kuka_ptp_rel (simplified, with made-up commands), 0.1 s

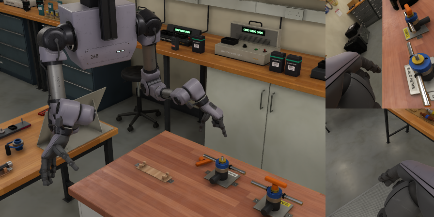R joints 12 6 115 -21 -106 128, 489 -385 1208, 69 5 -73, -42 -78 -45, 96, tips 15 -12 123, 26 105 124, 5 106 125, -16 106 122, -40 102 103. L joints -15 7 122 -17 -78 42, 372 359 1089, 0 0 -100, -77 -63 0, 71, tips 15 12 123, 26 -105 125, 5 -43 74, -11 -40 66, -27 -38 60. Torso joints 716. Base. Camera 1665 -688 2024, -77 46 -44, 52 85 -2

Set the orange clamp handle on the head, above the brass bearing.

L: PTP_REL {A1 0.11, A2 -0.54, A3 -0.47, A4 -0.76, A5 0.14, A6 0.50}
L: GRIP(71.1)
L: SET_index({index_x -0.1, index_y 1.0, index_z 0.5})
